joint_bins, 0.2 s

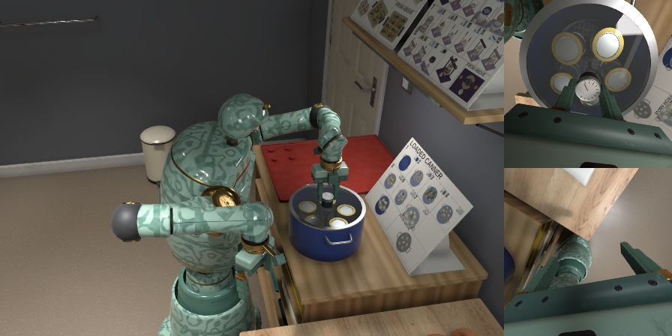R joints 66 137 -37 141 -86 102 -168, 230 -419 195, 0 0 -100, -48 -88 0, 110. L joints 115 11 -81 99 147 -123 -122, 431 -10 180, 0 0 -100, 97 25 0, 40. Torso joints 229. Base. Camera 319 -1267 1100, -9 83 -54, 99 10 -1

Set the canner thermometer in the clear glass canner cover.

128 128 128 128 128 128 128 255 128 129 128 130 128 129 129 3 128 128 128 128
